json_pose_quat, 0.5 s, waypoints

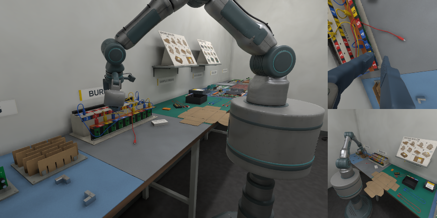R 572 369 975, 29 -23 -93, -72 59 -37, 22. Base. Camera -16 880 1177, 53 -80 -27, -83 -55 0
{"arm": {"position": [0.572, 0.369, 0.975], "rotation": [0.083, -0.420, 0.888, -0.167], "gripper": 0.022}, "base": [0.000, 0.000, 0.000]}

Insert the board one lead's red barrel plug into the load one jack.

{"arm": {"position": [0.532, 0.342, 0.952], "rotation": [-0.073, -0.709, 0.600, -0.363]}}
